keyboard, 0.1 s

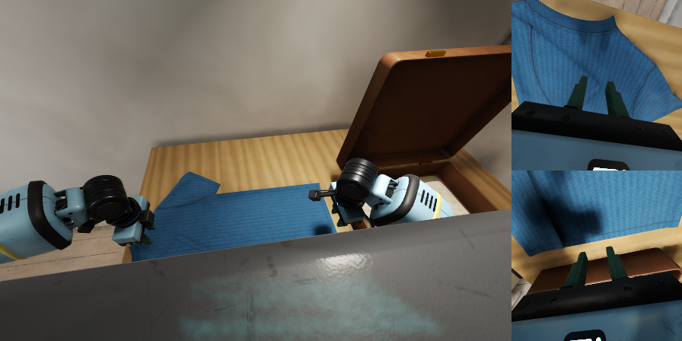R 254 564 258, 13 99 1, -14 0 99, 33. L -308 562 204, 0 100 -1, -14 1 99, 32. Base. Head -8 52. Camera 1427, 0 79 61, 100 0 0

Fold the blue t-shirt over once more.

R> a2 r2 w13 L> d3 r1 w17
